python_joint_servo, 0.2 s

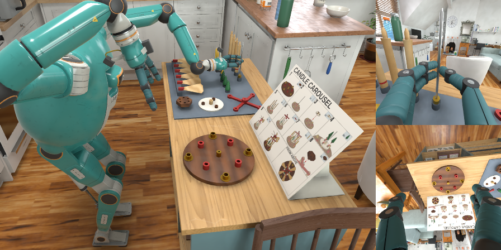R joints 97 127 -39 124 122 -93 -57, 334 -387 339, 34 0 -94, 0 100 0, 126, tips 0 -75 146, 12 74 147, -12 74 147. L joints 112 49 -124 88 1 -78 -131, 740 268 125, 95 30 0, 30 -95 0, 1, tips 0 9 145, 12 -9 146, -12 -9 147. Torso joints 426. Base. Camera 376 -1073 728, 6 80 -60, 100 -7 1
right.servo_j([1.686, 2.221, -0.674, 2.164, 2.123, -1.622, -0.996])
right.gripper.move(0.126)
right.move_thumb(0.000, -0.075, 0.146)
right.move_index(0.012, 0.074, 0.147)
right.move_middle(-0.012, 0.074, 0.147)
left.servo_j([1.948, 0.851, -2.170, 1.544, 0.013, -1.357, -2.293])
left.gripper.move(0.001)
left.move_thumb(0.000, 0.009, 0.145)
left.move_index(0.012, -0.009, 0.146)
left.move_middle(-0.012, -0.009, 0.147)
torso.move(0.426)
base.move(0.000, 0.000, 0.000)

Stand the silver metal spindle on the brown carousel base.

left.servo_j([1.957, 0.857, -2.169, 1.552, 0.017, -1.356, -2.299])
left.gripper.move(0.000)
left.move_thumb(0.000, 0.000, 0.141)
left.move_index(0.012, -0.002, 0.144)
left.move_middle(-0.012, -0.002, 0.144)
